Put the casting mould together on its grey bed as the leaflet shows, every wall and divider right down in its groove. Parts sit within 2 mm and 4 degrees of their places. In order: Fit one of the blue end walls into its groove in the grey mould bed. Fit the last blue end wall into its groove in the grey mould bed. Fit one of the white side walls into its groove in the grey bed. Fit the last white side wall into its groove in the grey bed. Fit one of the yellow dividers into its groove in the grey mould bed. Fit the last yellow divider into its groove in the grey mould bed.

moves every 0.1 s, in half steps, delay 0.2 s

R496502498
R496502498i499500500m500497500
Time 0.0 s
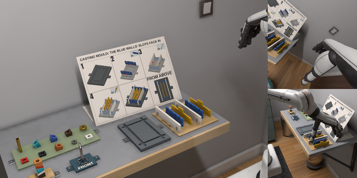C528 R615634573500600500451500587136t521485675i530648677m506649678r482650673l460647646e601570445

Ri497500500m500473498r500485502l500497502
Ri494500500m501437479r501441491l502469509
Ri493500499m502423446r502416458l509424494
Rm503444439r503428424l511413455
Rm502476456r501467433l506445432
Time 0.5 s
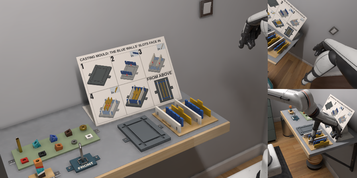C528 R615634573500600500451500587119t521485675i525648677m506601667r483609671l461627653e601570445

Rm501495483r501494464l502484451
Rm500498491l501501481
Ri499502499m500500493r501500498l501501494
R486508498t500501501i500501500r501500498l501501495
R472516495t500506502i500497501m500500496r500500497l501501495
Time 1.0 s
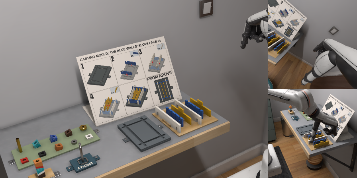C528 R615634573500600500451500587096t521484675i522643678m508561608r485557595l470554589e601570445

R453530493t500502501i500504499m500500499r500500499l500500498
R432544491t500501500r500500501
R420554490m500500501
R414558487
R412558487
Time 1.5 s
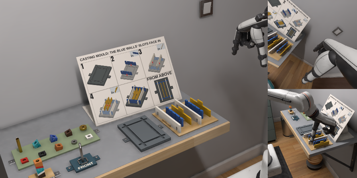C528 R602643571500600500451500587094t521487676i522644678m509562605r486557594l469555585e602571441

R412556487
R414556487
R412558487
R412558487
R411560488
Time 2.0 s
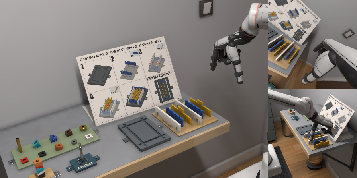C528 R580658568501600500451500587095t521487676i522644678m509562605r486557594l469555585e606571439

R414558487
R412558487
R419558487
R429558487
R450550490499500502500
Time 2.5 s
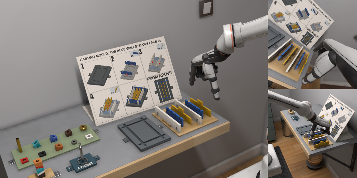C528 R559672565501600500451500587095t521487676i522644678m509562605r486557594l469555585e608570445

R471540492
R485526494
hold
hold
hold
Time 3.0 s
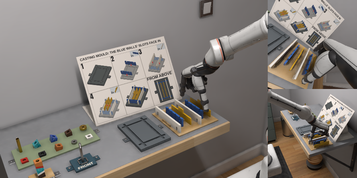C528 R551682564500600500451500587095t521487676i522644678m509562605r486557594l469555585e606570453

hold
hold
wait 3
R493502497
R491502496
hold
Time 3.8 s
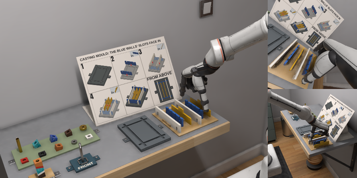C528 R551682564499600500451500587095t521487676i522644678m509562605r486557594l469555585e606570453

hold
R495504496
R499518497
R501532498501500498500
R498538499
R495532496
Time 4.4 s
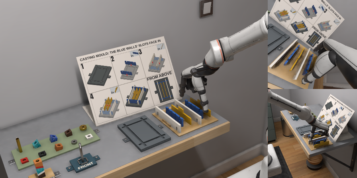C528 R551684564500600500451500587095t521487676i522644678m509562605r486557594l469555585e605569455

R493518495
hold
hold
hold
R495500496t500509501i500495500
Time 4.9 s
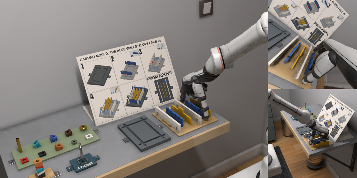C528 R551690564500600500450500587095t521487676i522644678m509562605r486557594l469555585e604569457

Rt500515501i500490500
R494500498t500514501i500490500
Rt500510500i500493499
Rt500503500i500502500
Rt500510501i500492502m500500497r500501497l501501497
Rt500518501i500481503m500500495r500500496l501501496
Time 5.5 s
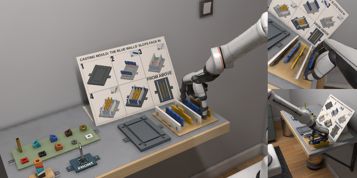C528 R551690565500600500450500587076t522501677i522635678m509562605r486557594l469555585e604569458

Rt501520501i501477503r500500496
Rt501523500i501476501m501500495r500500496l501501496
Rm501500496r500500496
Ri501478501m500500496r500500496l501501497
Rm500500496r500501496l500501497
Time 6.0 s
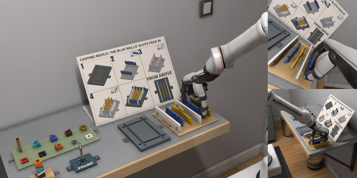C528 R551690565500600500450500587074t522502677i521633679m509562599r486557589l470557579e604569457

Rm500500496r500501496l500501497
Rm500500496r500501496l500501497
Rm500500496r499501496l500501497
hold
Rm500501498r499501498l501499503
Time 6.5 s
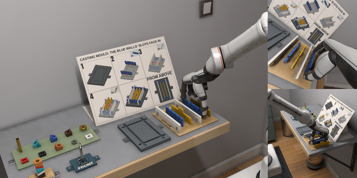C528 R551690565500600500450500587074t522502677i522633679m509562593r486558583l470558575e604569457

Rr500501499
hold
Rl502499502
Rl502499502
hold
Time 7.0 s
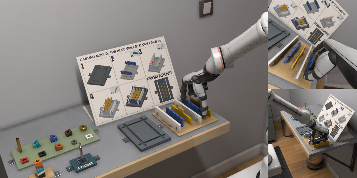C528 R551690565500600500450500587075t522502677i522633679m509563590r486559581l470557577e604569457

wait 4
R495486496
R495468496
R494450498
R493442497
R485448494499494497500
R473462491499486497500
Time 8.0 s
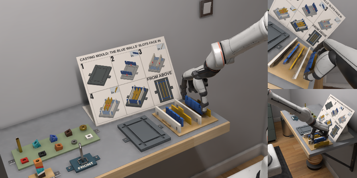C528 R551682565500600501451499587075t522502677i522633679m509563590r486559581l470557578e606570452

R461482490498476499500
R451494488500468500500
R445502485500464500500
R445502485499464502500
R445502485497464501500
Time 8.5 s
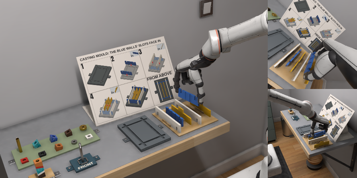C528 R543674563501600501434500575075t522502677i522633679m509563590r486559581l470557578e606569454

R445502485497464501500
R445504485499462502500
R447504486499462502500
R447504486497464501500
R445504485497464503500
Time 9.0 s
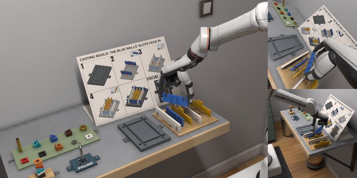C528 R529674559501600501412501547074t522502677i522633679m509563590r486559581l470557578e601570463

R447504486498464504500
R447502486499464502500
R447502486499464502500
R447504486497464501500
R447504486497464501500
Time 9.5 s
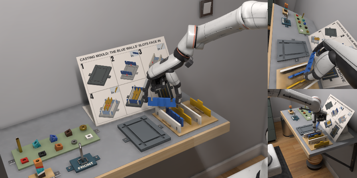C528 R515674555501600501401501515074t522502677i522633679m509563590r486559581l470557578e594572473

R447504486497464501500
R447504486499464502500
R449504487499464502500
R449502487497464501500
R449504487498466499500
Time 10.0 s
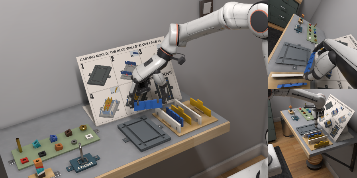C528 R501674552500600501402501480074t522502677i522633679m509563590r486559581l470557578e585576484

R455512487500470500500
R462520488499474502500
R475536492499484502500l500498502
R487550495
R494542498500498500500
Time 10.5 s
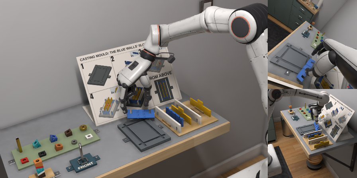C528 R490677549500600501412500453042t522524677i522612680m509563590r486559581l470556578e575582492

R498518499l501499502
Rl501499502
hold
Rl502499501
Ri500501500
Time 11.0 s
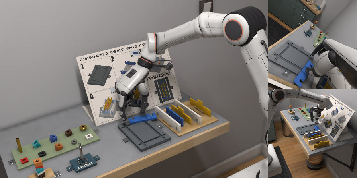C528 R489683549500600500413500451041t522525677i522612680m509563590r486559580l470554580e574584494

Rt500494501i500507500m500500501
Rt499482502i499520500m500499506r500499502l501500501
Rt499468500i499526498m500499508r500498506l500501502
Rt500473499i499527496m500500509r500498511l500502503
Rt500477497i500518496m500500509l500502503
Rt500488497m500500508l500501501
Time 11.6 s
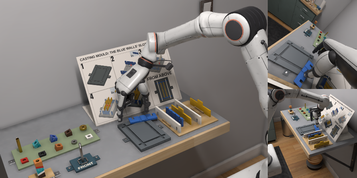C528 R489683549500600501413500451075t522501678i521635679m509562597r486558584l470553582e574584494

Rr500500503l500501501
hold
R499500497t500508501i500497501r500500502
R499492497500506500500t500514502i500491502
R501488498500514500500t500517501i500489501
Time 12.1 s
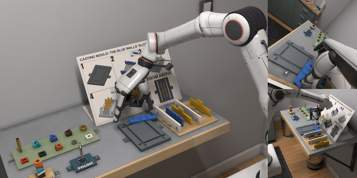C528 R489683549500600500413500451097t522486675i522648676m509562606r486557593l470555585e574584494

R504492502500524500500t500513500i500489500
R506500502500532500500t500511500i500489500
R504500502502536501500t500512500i500487500
R504500502502536501500t500515500i500486500
R506502501502536501500t500512497i500488500
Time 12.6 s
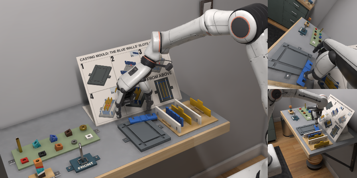C528 R490681550500600500404500473065t522509677i522628678m509562606r486557594l470555585e578580488

R506502501502538501500t500510494i500487496
R504500500502538501500t500508487i500487489
R504500502503536499500t501508484i501488483
R506502502503536499500t500503492i500495490
R506502502502536501500t501504490i501497491
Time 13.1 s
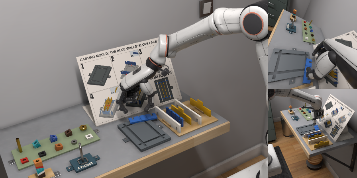C528 R491681551500600500400500508035t522528664i522605667m509562606r486557594l470555585e584575481

R504502502502538501500i501498494
R504502502503538499500
R504500502503536499500t501501499i500499498
R504500500503536499500
R504502500501536498500
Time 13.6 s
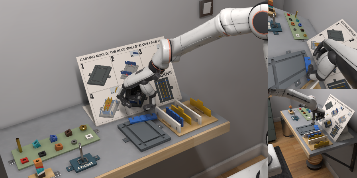C528 R493682552499600500408499539029t523532654i523602656m509562606r486557594l470555585e587573476

R504502502501536498500t499500500
R504502502501534498500
R503502499501532498500
R503502499503532497500
R502502501503534497500
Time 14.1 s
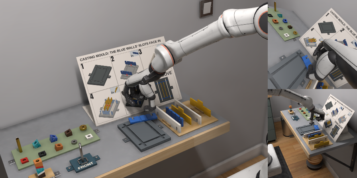C528 R495681553498600500428499570029t523532655i523601656m509562606r486557594l470555585e589572471

R502502501501534498500
R504504502501536498500
R504504502502536496500
R504502502502536496500
R504502502503532499500
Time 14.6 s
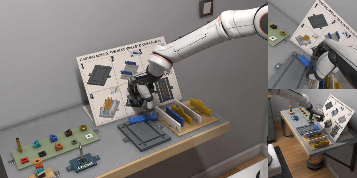C528 R496681554499600500455499589029t523532655i523601656m509562606r486557594l470555585e587572470

R504506502503526499500
R502520501502518496500
R500538500500510496500
R499546497501504498500
R499544497
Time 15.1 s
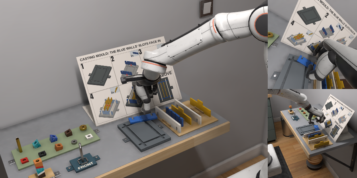C528 R497685555500600501475499597029t523532655i523601656m509562606r486557594l470555585e583573471

R499528497
R498514499
hold
hold
hold
